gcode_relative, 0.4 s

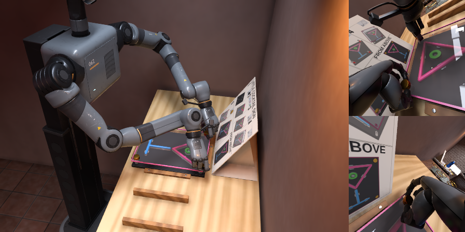R 554 -3 38, 1 1 -100, 56 -83 0, 9, tips 17 29 106, 26 66 108, 6 44 64, -13 41 57. L 517 215 36, -1 0 -100, -77 64 1, 10, tips 17 -28 107, 26 -65 108, 6 -44 68, -13 -41 61. Base. Camera 798 -937 1006, -29 75 -59, 93 37 1

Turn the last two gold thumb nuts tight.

T1 G91 G1 X0.0 Y0.0 Z0.0 A0.0 B0.0 C0.0 S14.1
T1 M100 (thumb) 0.3 -3.6 0.2
T1 M100 (index) 0.2 3.2 -0.4
T2 G91 G1 X0.0 Y0.0 Z0.0 A0.0 B0.0 C0.0 S16.7
T2 M100 (thumb) -0.1 5.0 0.2
T2 M100 (index) 0.2 -4.4 0.1
M100 (base) -0.1 0.0 0.0
